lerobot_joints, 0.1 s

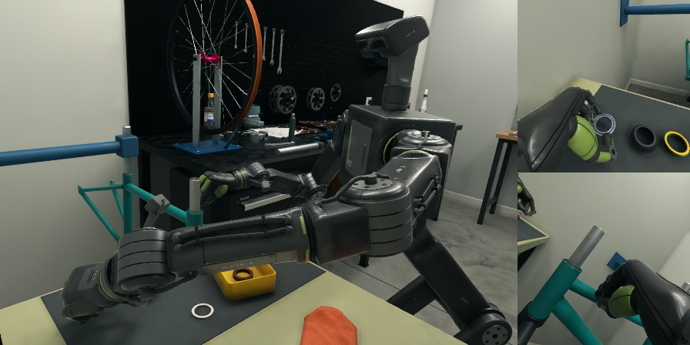R joints 14 31 -28 117 -164 29 -160, 526 -92 18, 62 36 -70, 61 33 72, 0, tips 14 41 124, 21 51 126, 4 50 125, -12 51 122, -28 53 109. L joints 86 57 -99 54 139 -47 -19, 618 385 28, -2 -53 -85, -100 9 -3, 22, tips 17 -21 107, 17 -71 108, 6 -44 64, -10 -41 57, -21 -40 52. Torso joints 348. Base. Camera 414 896 414, -6 -96 -28, -100 4 6
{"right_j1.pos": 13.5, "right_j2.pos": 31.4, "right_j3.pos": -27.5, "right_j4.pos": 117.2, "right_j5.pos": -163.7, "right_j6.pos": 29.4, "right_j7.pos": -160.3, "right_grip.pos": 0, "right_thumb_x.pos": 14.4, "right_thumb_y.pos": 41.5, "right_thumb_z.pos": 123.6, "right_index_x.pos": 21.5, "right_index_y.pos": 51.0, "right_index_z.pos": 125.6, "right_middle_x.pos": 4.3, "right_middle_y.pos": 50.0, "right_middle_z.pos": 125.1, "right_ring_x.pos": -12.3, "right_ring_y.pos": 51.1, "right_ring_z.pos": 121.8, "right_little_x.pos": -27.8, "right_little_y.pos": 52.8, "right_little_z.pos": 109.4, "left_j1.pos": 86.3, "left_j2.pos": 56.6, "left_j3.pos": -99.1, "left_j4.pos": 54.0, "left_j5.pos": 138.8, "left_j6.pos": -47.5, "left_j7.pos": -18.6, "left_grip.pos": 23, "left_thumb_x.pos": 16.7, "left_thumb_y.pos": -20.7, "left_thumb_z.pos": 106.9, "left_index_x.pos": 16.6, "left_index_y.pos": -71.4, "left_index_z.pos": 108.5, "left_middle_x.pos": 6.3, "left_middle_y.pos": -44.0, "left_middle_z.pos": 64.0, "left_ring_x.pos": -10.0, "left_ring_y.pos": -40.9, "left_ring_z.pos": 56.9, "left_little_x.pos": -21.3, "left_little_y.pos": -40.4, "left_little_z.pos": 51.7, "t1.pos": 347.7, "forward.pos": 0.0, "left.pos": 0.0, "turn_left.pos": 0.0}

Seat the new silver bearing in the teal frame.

{"right_j1.pos": 13.5, "right_j2.pos": 31.4, "right_j3.pos": -27.5, "right_j4.pos": 117.2, "right_j5.pos": -163.7, "right_j6.pos": 29.4, "right_j7.pos": -160.3, "right_grip.pos": 0, "right_thumb_x.pos": 14.6, "right_thumb_y.pos": 43.6, "right_thumb_z.pos": 123.0, "right_index_x.pos": 20.7, "right_index_y.pos": 48.1, "right_index_z.pos": 124.6, "right_middle_x.pos": 4.4, "right_middle_y.pos": 49.4, "right_middle_z.pos": 124.7, "right_ring_x.pos": -12.3, "right_ring_y.pos": 51.2, "right_ring_z.pos": 121.8, "right_little_x.pos": -27.6, "right_little_y.pos": 53.5, "right_little_z.pos": 109.4, "left_j1.pos": 91.6, "left_j2.pos": 58.1, "left_j3.pos": -99.4, "left_j4.pos": 57.4, "left_j5.pos": 134.8, "left_j6.pos": -50.1, "left_j7.pos": -12.8, "left_grip.pos": 8, "left_thumb_x.pos": 16.6, "left_thumb_y.pos": -25.6, "left_thumb_z.pos": 105.0, "left_index_x.pos": 17.4, "left_index_y.pos": -65.1, "left_index_z.pos": 106.2, "left_middle_x.pos": 6.3, "left_middle_y.pos": -44.8, "left_middle_z.pos": 62.8, "left_ring_x.pos": -10.4, "left_ring_y.pos": -41.0, "left_ring_z.pos": 56.6, "left_little_x.pos": -20.5, "left_little_y.pos": -40.2, "left_little_z.pos": 51.9, "t1.pos": 347.8, "forward.pos": -0.2, "left.pos": -0.1, "turn_left.pos": 0.0}
